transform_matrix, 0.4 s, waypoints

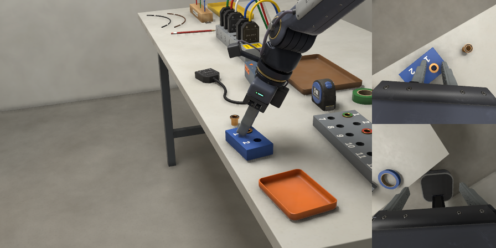R 445 11 269, 0 0 -100, 0 -100 0, 110. L 407 709 42, 1 41 -91, 100 -2 0, 32. Camera -483 474 488, 83 35 -43, 36 -93 -6
right matrix: 1.000 0.001 -0.002 0.445 0.001 -1.000 -0.001 0.011 -0.002 0.001 -1.000 0.269; gripper: 0.110
left matrix: 0.018 1.000 0.011 0.407 0.912 -0.021 0.409 0.709 0.409 0.003 -0.913 0.042; gripper: 0.032

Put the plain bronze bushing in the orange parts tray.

right matrix: 1.000 0.001 -0.001 0.445 0.001 -1.000 0.000 0.011 -0.001 0.000 -1.000 0.269
left matrix: 0.019 1.000 0.011 0.407 0.913 -0.022 0.408 0.709 0.408 0.002 -0.913 0.042; gripper: 0.003
